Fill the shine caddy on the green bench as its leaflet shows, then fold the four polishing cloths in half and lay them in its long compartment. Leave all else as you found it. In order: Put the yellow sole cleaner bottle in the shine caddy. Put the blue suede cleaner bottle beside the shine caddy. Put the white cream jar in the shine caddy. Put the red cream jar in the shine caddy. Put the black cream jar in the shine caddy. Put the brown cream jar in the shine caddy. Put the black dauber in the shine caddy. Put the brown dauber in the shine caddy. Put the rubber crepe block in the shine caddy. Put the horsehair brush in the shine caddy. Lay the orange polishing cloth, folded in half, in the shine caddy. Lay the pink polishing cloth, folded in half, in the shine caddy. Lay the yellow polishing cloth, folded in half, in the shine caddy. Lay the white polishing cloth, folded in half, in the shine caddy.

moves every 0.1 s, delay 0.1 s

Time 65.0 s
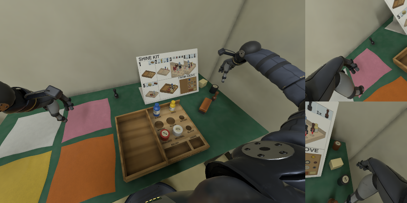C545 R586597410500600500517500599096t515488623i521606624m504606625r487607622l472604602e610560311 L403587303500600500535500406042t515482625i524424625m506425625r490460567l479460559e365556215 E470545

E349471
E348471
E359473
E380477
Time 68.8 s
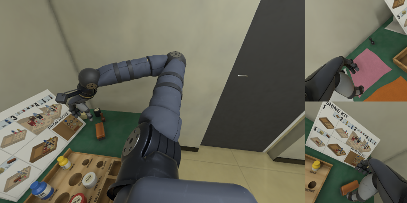C534 R419586342499600496406500535067t514506625i521588625m504588625r488589622l473589609e520532359 L383591190500600501597500476042t515482625i524424625m506425625r490460567l479460559e435560110 E414534

R495503484485505503500
R493502479480506504500
R491501475476508505500
R489499471471510505500
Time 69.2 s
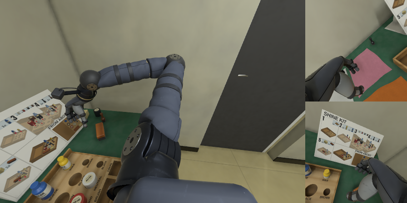C534 R415587332492595469409506542067t514506625i521588625m504588625r488589622l473589609e519535360 L383591190500600501597500476042t515482625i524424625m506425625r490460567l479460559e435560110 E414534

R487495469466512504500
R485491468462514503500e496516505
R483486469458516502500e494517505
R481481471454517501500e493517505
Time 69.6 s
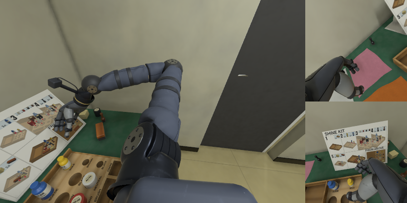C534 R410583319479570432417524550067t514506625i521588625m504588625r488589622l473589609e518539361 L383591190500600501597500476042t515482625i524424625m506425625r490460567l479460559e435560110 E414534

R479476475451519499500e492517505
R477473481448520496500e490518505
R475472489444521494500e490518505
R473474498441521491500e488518505
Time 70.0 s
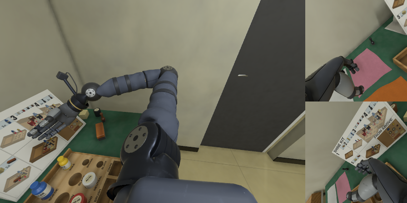C534 R398569308452499412435567535067t514506625i521588625m504588625r488589622l473589609e514548364 L383591190500600501597500476042t515482625i524424625m506425625r490460567l479460559e435560110 E414534

R472479506439521488500e484516504
R472485513438521485500e483515504
R473491518440521484500
R477495520444519485500
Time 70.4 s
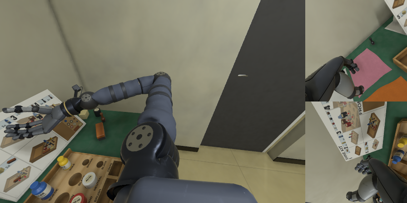C534 R384560315424449459454586479067t514506625i521588625m504588625r488589622l473589609e507555366 L383591190500600500597500476042t515482625i524424625m506425625r490460567l479460559e435560109 E414534

R484498518451516486500
R490494514458513488500
R496493511464511490500
R500491507469509491500e499503501
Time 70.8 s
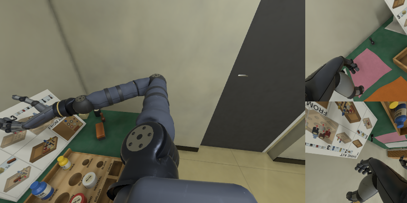C534 R379558324412454510459566437067t515506625i521588625m504588625r488589622l473589609e503556366 L383591190500600500597500476042t515482625i524424625m506425625r490460567l479460559e435560110 E414534

R503492504472507490500e500502501
R504497503473507489500e501501501
R505504504472508487500e500500501
R506514505472509483500e500501501
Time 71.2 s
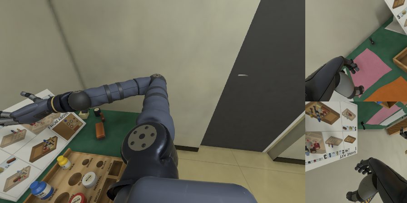C534 R380557326409479535459541419067t514506625i521588625m504588625r488589622l473589609e503556366 L383591190500600501597500476042t515482625i524424625m506425625r490460567l479460559e435560110 E414534

R508523507471511480500e500501501
R511532507471512477500e500501501
R515537506471513475500e500501501
R520539504471514474500
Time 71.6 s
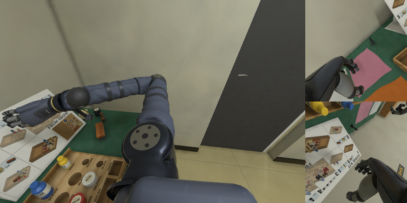C534 R385571330417526550454519413067t515506625i521588625m504588625r488589622l473589609e504557366 L383591190500600501597500476042t515482625i524424625m506425625r490460567l479460559e435560110 E414534

R525537502470516473500
R528530503469521473500
R527519507469525477500
R523509511472527483500
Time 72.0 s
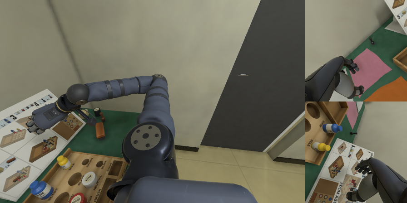C534 R398586331451574546433502426067t515506625i521588625m504588625r488589622l473589609e505556366 L383591190500600501597500476042t515482625i524424625m506425625r490460567l479460559e435560110 E414534

R518502513476527488500
R515498513479526490500
R513497511481525492500
R512497509483523493500
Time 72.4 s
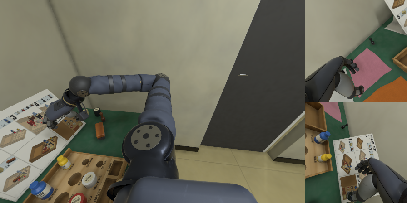C534 R405587336477592533412495453067t514506625i521588625m504588625r488589622l473589609e508556366 L383590190500600501597500476042t515482625i524424625m506425625r490460567l479460559e435560110 E414534

R511497507485521494500
R510497506486519495500
R509498504487518496500
R507498504489516496500
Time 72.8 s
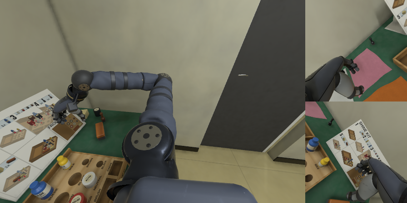C534 R410586338492598516402495483067t514506625i521588625m504588625r488589622l473589609e510555365 L383591190500600501597500476042t515482625i524424625m506425625r490460567l479460559e435560110 E414534

R506498503491513497500
R505498502493510497500
R504498501494508498500
R503499501496506498500
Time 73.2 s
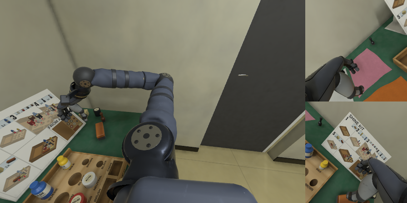C534 R413585339499600502400499504067t514506625i521588625m504588625r488589622l473589609e511555365 L383591190500600501597500476042t515482625i524424625m506425625r490460567l479460559e435560110 E414534

R502500501498504499500
R501500500
hold
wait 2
B500500504
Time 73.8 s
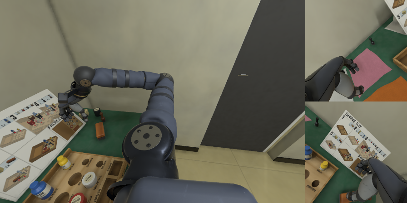C534 R414585339500600500400500507067t514506625i521588625m504588625r488589622l473589609e512555365 L383591190500600501597500476042t515482625i524424625m506425625r490460567l479460559e435560110 E414534

B500500510
B500500518
B500500525
R499500499 L500500499 B500500532
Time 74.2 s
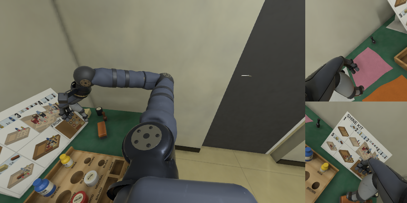C534 R414585339500600500400500507067t514506625i521588625m504588625r488589622l473589609e510555365 L383590190500600500597500476042t515482625i524424625m506425625r490460567l479460559e436560109 E414534

B500500539
L500500499500499500500 B500500545
R500499499 B500500550
B500500555
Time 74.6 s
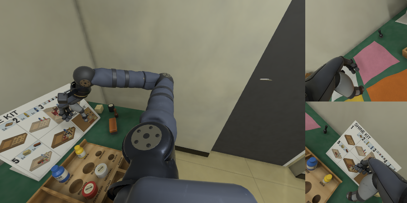C534 R414586339500600500400500507067t514506625i521588625m504588625r488589622l473589609e511555365 L383590190500600500597500476042t515482625i524424625m506425625r490460567l479460559e435560109 E414534

B500500561
R500500499 B500500566
L500500499 B500500570
B500500574
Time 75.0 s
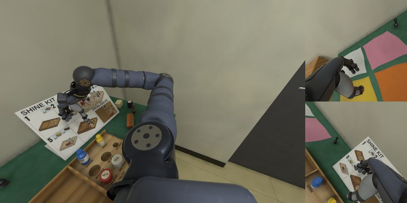C534 R414585338500600500400500507067t514506625i521588625m504588625r488589622l473589609e511555365 L383591190500600500597500477042t515482625i524424625m506425625r490460567l479460559e435560110 E414534

L501500499 B500500577
B500500580
R500500499 B500500582
B500500584
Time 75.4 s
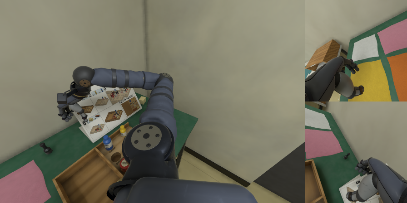C534 R414585338500600500400500507067t514506625i521588625m504588625r488589622l473589609e507555365 L383591190500600500597500477042t515482625i524424625m506425625r490460567l479460559e439560107 E414534

B500500585
R500499500 B500500586
B500500586
B500500585
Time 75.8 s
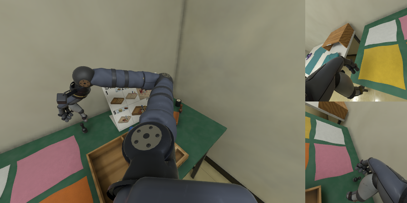C534 R413585338500600500400500507067t514506625i521588625m504588625r488589622l473589609e511555365 L383591190500600500597500477042t515482625i524424625m506425625r490460567l479460559e435560109 E414534

B500500583
B500500581
B500500579
B500500576
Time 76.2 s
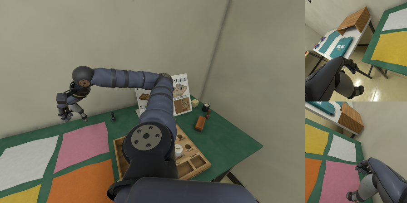C534 R413585338500600501400500507067t514506625i521588625m504588625r488589622l473589609e507555365 L383591190500600501597500477042t515482625i524424625m506425625r490460567l479460559e439560107 E414534

B500500573
B500500569
B500500564
R501500501 B500500558
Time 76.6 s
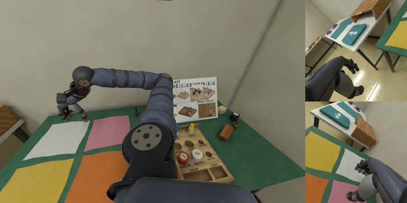C534 R413585338500600501400500507067t514506625i521588625m504588625r488589622l473589609e511555365 L383591190500600501597500477042t515482625i524424625m506425625r490460567l479460559e435560109 E414534

B500500553
L500499501 B500500548
B500500542
B500500535
